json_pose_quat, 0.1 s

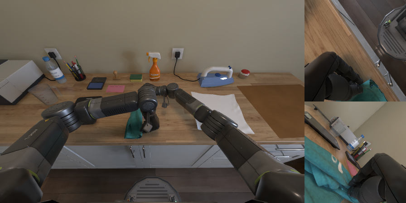R 605 76 943, 27 57 -78, 8 79 61, 0, tips 14 37 125, 18 51 126, 3 50 125, -12 47 122, -28 49 109. L 347 44 958, 0 57 -82, -4 82 57, 0, tips 14 -38 126, 22 -51 126, 4 -50 125, -13 -47 121, -28 -49 109. Base. Head 0 48. Camera 72 0 1480, 67 0 -74, 0 -100 0
{"right": {"position": [0.605, 0.076, 0.943], "rotation": [0.119, 0.082, 0.939, 0.312], "gripper": 0.000, "thumb": [0.014, 0.037, 0.125], "index": [0.018, 0.051, 0.126], "middle": [0.003, 0.050, 0.125], "ring": [-0.012, 0.047, 0.122], "little": [-0.028, 0.049, 0.109]}, "left": {"position": [0.347, 0.044, 0.958], "rotation": [0.007, -0.018, 0.954, 0.301], "gripper": 0.000, "thumb": [0.014, -0.038, 0.126], "index": [0.022, -0.051, 0.126], "middle": [0.004, -0.050, 0.125], "ring": [-0.013, -0.047, 0.121], "little": [-0.028, -0.049, 0.109]}, "base": [0.000, 0.000, 0.000], "head": [-0.001, 0.836]}

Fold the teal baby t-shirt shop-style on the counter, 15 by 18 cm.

{"right": {"position": [0.606, 0.055, 0.940], "rotation": [0.119, 0.081, 0.939, 0.312], "thumb": [0.018, 0.063, 0.115], "index": [0.019, 0.036, 0.120], "middle": [0.004, 0.044, 0.122], "little": [-0.028, 0.050, 0.109]}, "left": {"position": [0.346, 0.029, 0.948], "rotation": [0.007, -0.018, 0.954, 0.300], "thumb": [0.018, -0.066, 0.115], "index": [0.020, -0.036, 0.120], "middle": [0.005, -0.046, 0.122], "ring": [-0.013, -0.048, 0.122], "little": [-0.028, -0.048, 0.109]}, "head": [-0.004, 0.834]}
